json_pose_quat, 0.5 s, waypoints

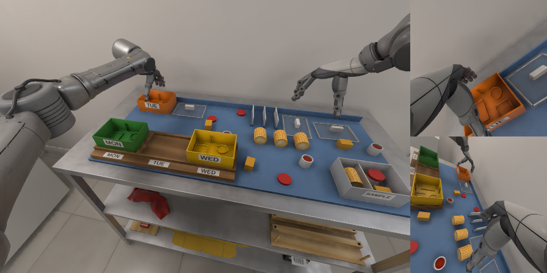R 589 -326 214, 0 0 -100, 82 57 0, 104, tips 9 -10 133, 25 112 135, 6 113 135, -11 113 131. L 894 229 92, 0 0 -100, -97 23 0, 104, tips 7 22 127, 25 -124 128, 6 -124 129, -11 -125 124. Base. Head 0 42. Camera 140 -1 494, 74 0 -67, 0 -100 0
{"right": {"position": [0.589, -0.326, 0.214], "rotation": [0.001, 0.461, 0.887, 0.000], "gripper": 0.104, "thumb": [0.009, -0.010, 0.133], "index": [0.025, 0.112, 0.135], "middle": [0.006, 0.113, 0.135], "ring": [-0.011, 0.113, 0.131]}, "left": {"position": [0.894, 0.229, 0.092], "rotation": [0.002, -0.620, 0.784, 0.001], "gripper": 0.104, "thumb": [0.007, 0.022, 0.127], "index": [0.025, -0.124, 0.128], "middle": [0.006, -0.124, 0.129], "ring": [-0.011, -0.125, 0.124]}, "base": [0.000, 0.000, 0.000], "head": [-0.002, 0.732]}

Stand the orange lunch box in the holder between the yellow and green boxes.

{"right": {"rotation": [0.001, 0.461, 0.887, -0.001], "middle": [0.007, 0.113, 0.135]}, "left": {"position": [0.893, 0.225, 0.059], "rotation": [-0.001, -0.615, 0.789, -0.001], "thumb": [0.007, 0.022, 0.126]}}
